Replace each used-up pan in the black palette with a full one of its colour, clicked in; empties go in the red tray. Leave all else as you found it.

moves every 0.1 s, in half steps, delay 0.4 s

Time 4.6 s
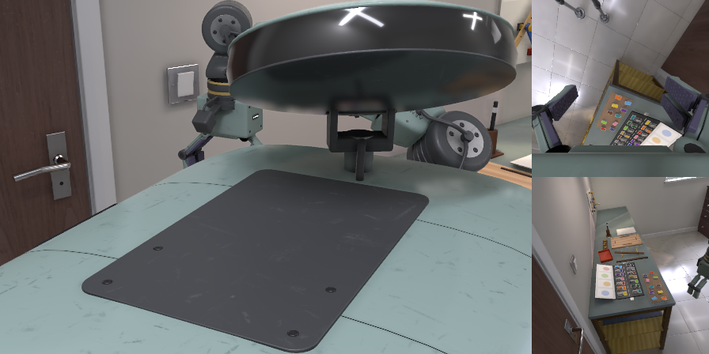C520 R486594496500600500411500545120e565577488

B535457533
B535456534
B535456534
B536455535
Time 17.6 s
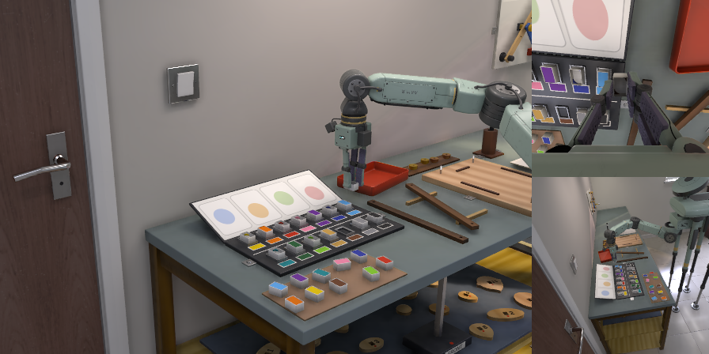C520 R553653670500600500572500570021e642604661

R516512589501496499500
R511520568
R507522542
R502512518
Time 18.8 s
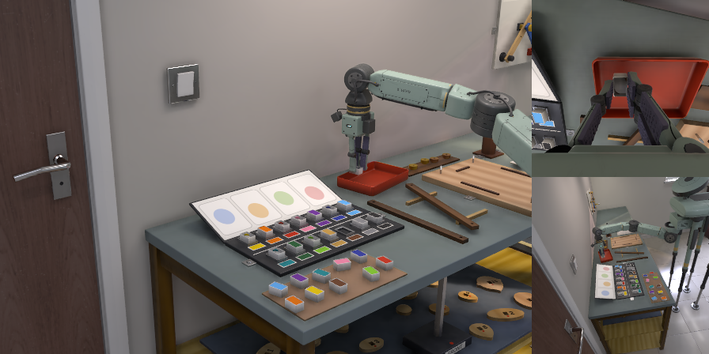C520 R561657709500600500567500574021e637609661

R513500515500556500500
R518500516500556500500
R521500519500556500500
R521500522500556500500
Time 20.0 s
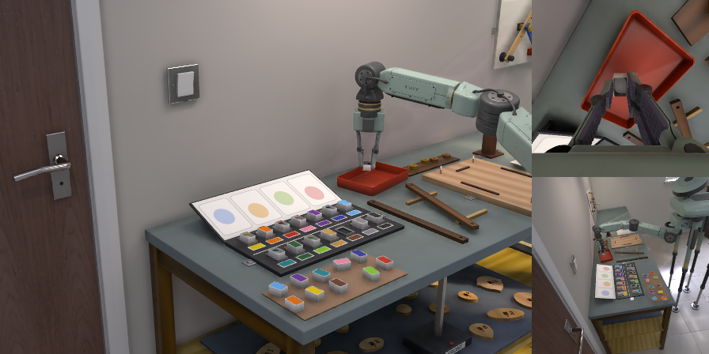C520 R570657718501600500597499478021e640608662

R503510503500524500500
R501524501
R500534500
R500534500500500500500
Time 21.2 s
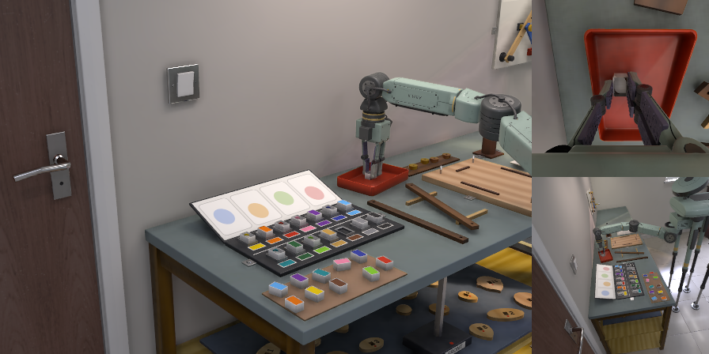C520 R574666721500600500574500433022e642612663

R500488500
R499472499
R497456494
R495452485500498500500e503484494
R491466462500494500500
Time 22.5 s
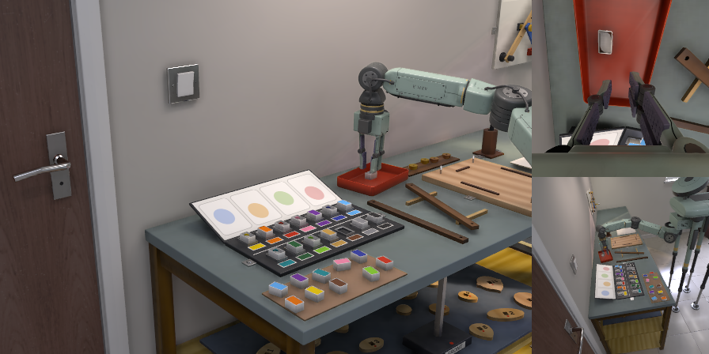C520 R569656703500600501582500442027e649605662

R472500389497470500500
R473500391499470499500
R473500391500470500500
R473500391499472501500
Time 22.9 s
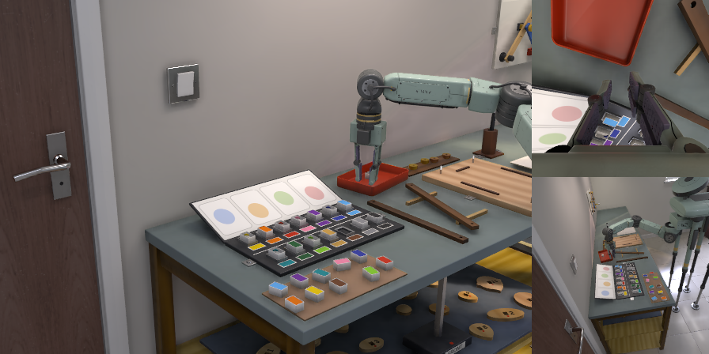C520 R564656679500600501592500460027e652603662

R473500391497472500500
R473500388499470499500e452504493
R473500388499470499500e446504491
R475500392499472501500
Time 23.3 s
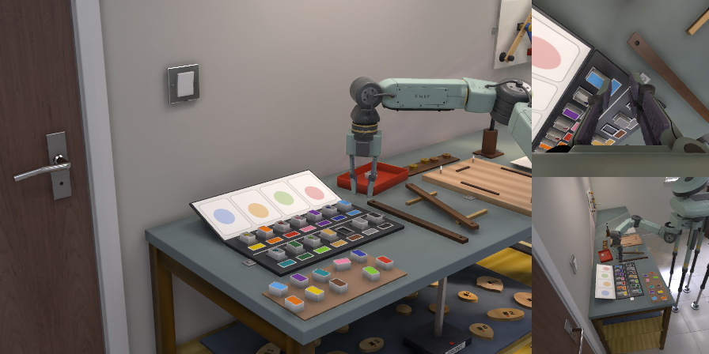C520 R558656656500600501598500482027e648601661

R473500391499472501500
R472500389500470500500
R473500391499470499500
R475500389499470499500
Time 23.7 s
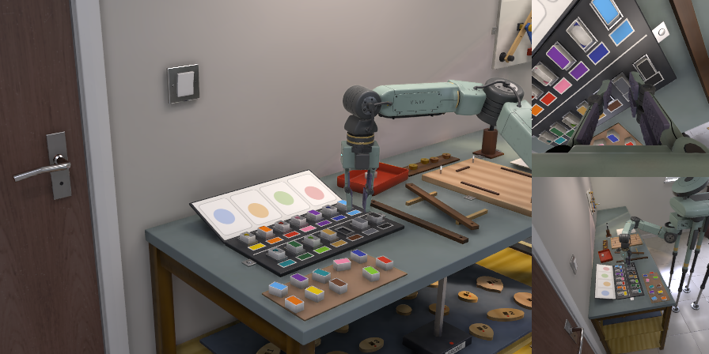C520 R552656632500600501600499503027e638601659

R475500392499472501500
R473500391499470501500
R473500391500470500500
R473500391500472500500
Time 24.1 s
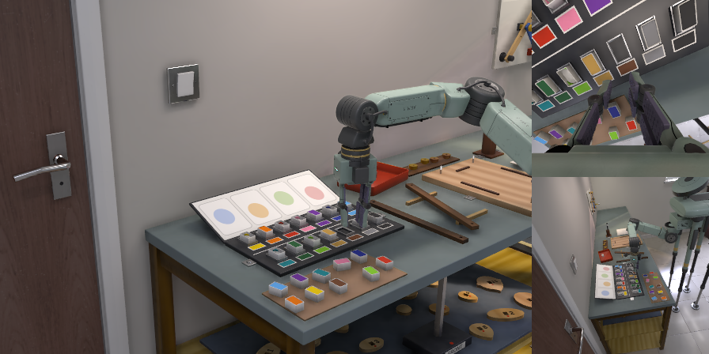C520 R546656608500600501597500525027e624599654

R475502389499474501500
R476504399499480501500e434510444
R478508412497484500500
R483516436499488499500
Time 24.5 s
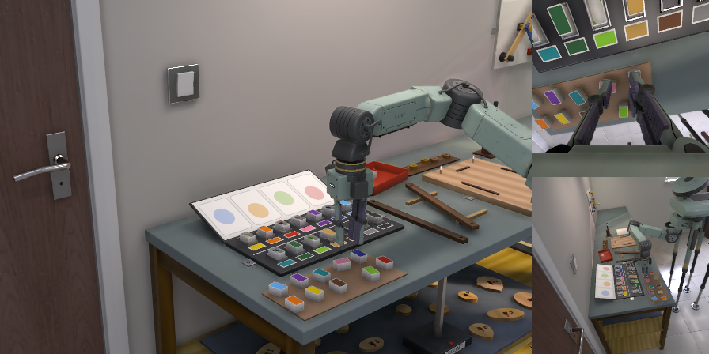C520 R541656585500600501589499545027e608599645

R490518461500492500500
R496512480
hold
hold
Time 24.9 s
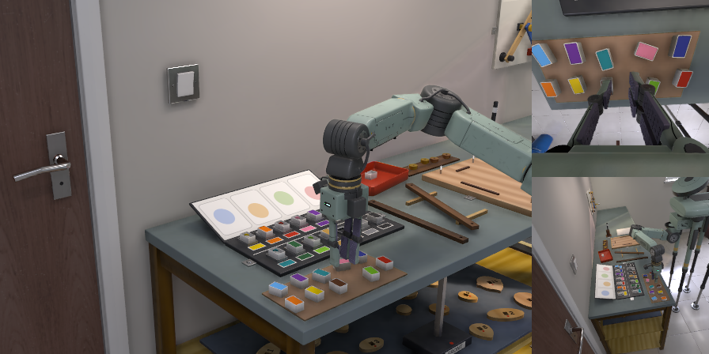C520 R536657563500600500581500559027e593600632

hold
R497510500499502501500
R496522499500504500500
R499526499
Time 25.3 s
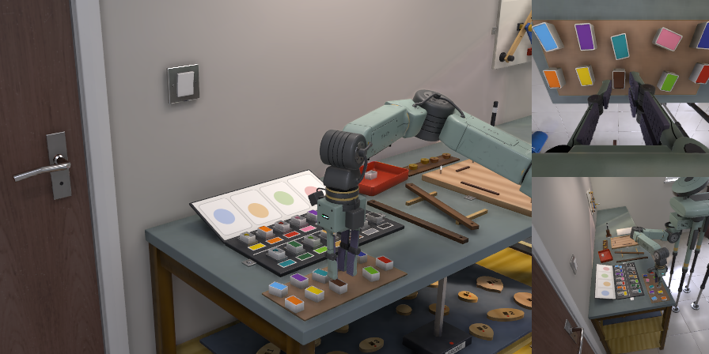C520 R534659558501600501579499562027e590601629

R500524497
R500516500
R500510500499500501484
R500506500
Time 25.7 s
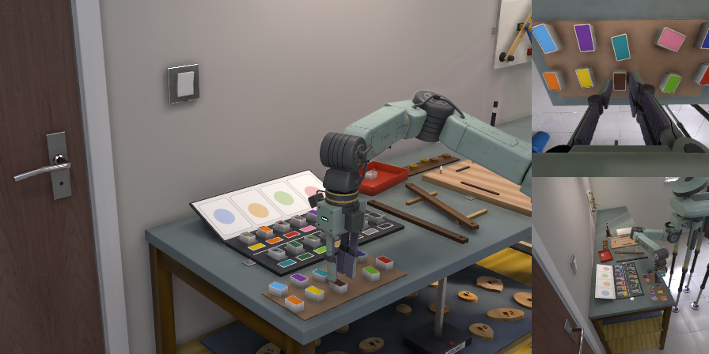C520 R534661558500600500580500561027e590602629

R500504500
hold
hold
hold
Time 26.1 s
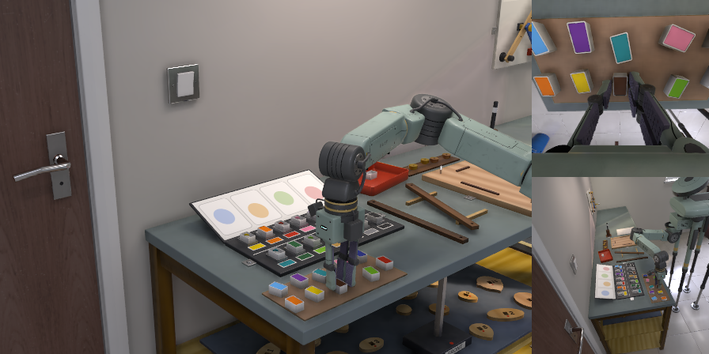C520 R534665558500600500580500560027e589603629

hold
R499490501
R499476501
R500456506
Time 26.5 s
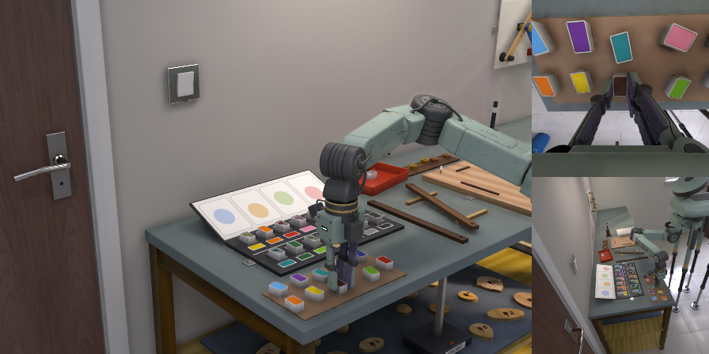C520 R534666557500600500580500560021e589604629

R503446514
R507458537
R508478562
R513492586
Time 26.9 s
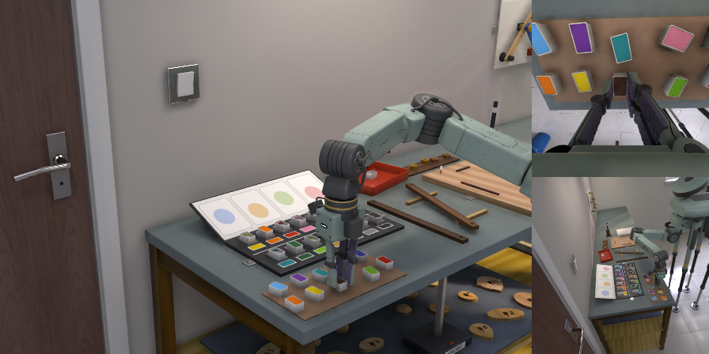C520 R534663558500600500580500560021e589603629

R515498601501498499500
R517500608
R518502607e562516554
R517500611500498500500
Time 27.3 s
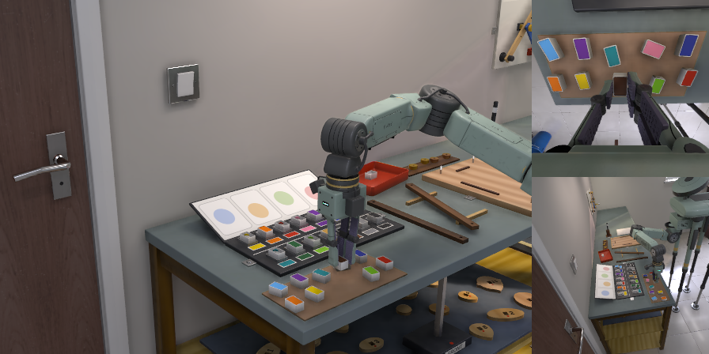C520 R535655565500600500580500560021e595599633

R516500610
R516500610
R517500608501498499500
R515500593
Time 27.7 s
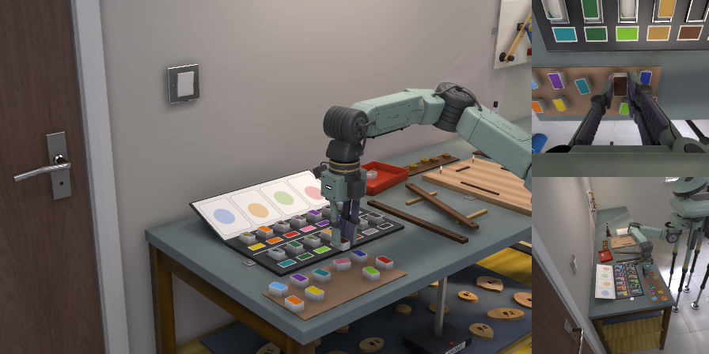C520 R538655587500600500579500561021e607601645

R513504577
R509514555
R504524531
R500526511
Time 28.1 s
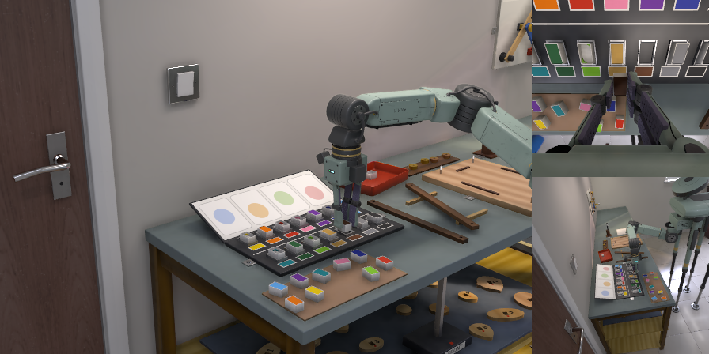C520 R542655611500600499578500562021e621603654

R500522503
R500514500
hold
hold
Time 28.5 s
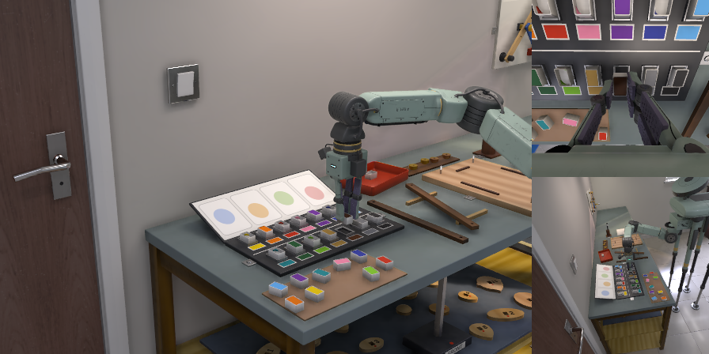C520 R544657623501600500578500562021e627606657

hold
R501508499
R501516499
R500518500
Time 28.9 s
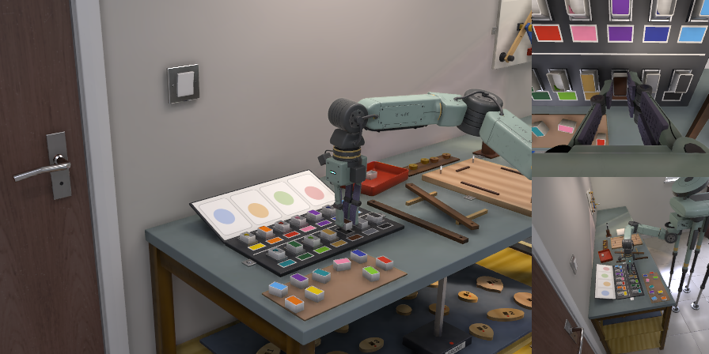C520 R544661623501600500578500562021e627607658

R500514500
hold
hold
R500504500500500500510
R500504500500500500506
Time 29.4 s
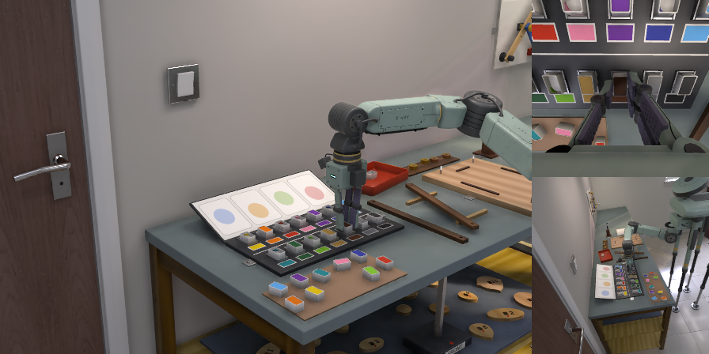C520 R544663623501600500578500562021e627608658

hold
hold
R500492500
R500480500
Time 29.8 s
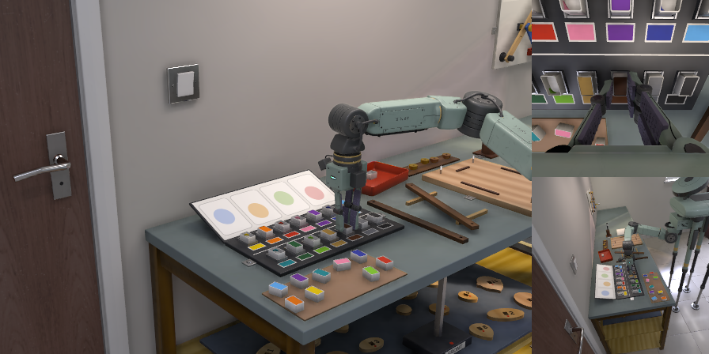C520 R544664623500600500578500562022e627609658

R500476500
R500486500
hold
R499500501
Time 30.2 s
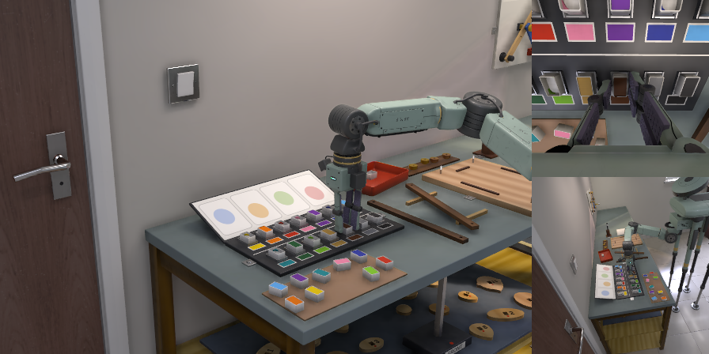C520 R544664623500600500578500562027e627609658

R499500501500500500485
R500500500
hold
hold
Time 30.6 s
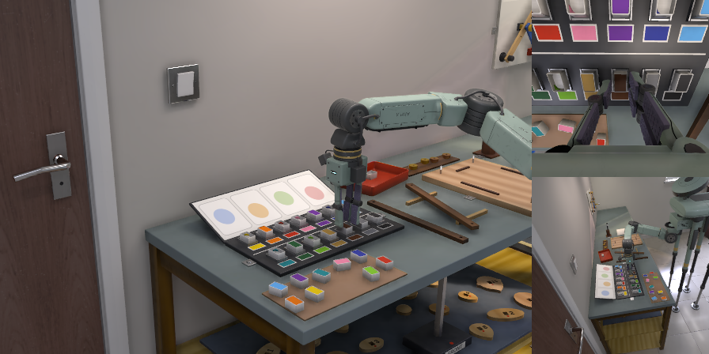C520 R544661623500600500578500562027e627607658

hold
hold
R500504500
R500510500
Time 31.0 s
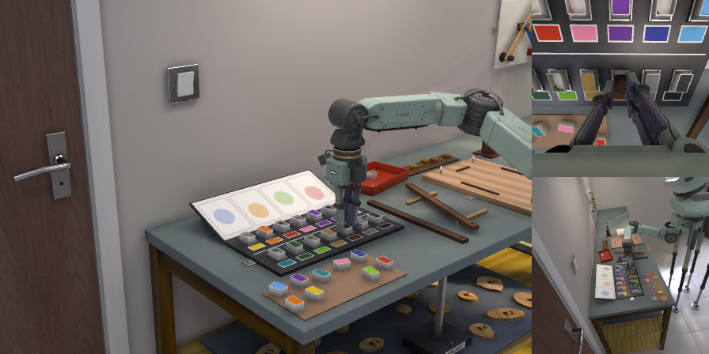C520 R544661623500600500578500562013e627607658

R500512500
hold
hold
R500524500
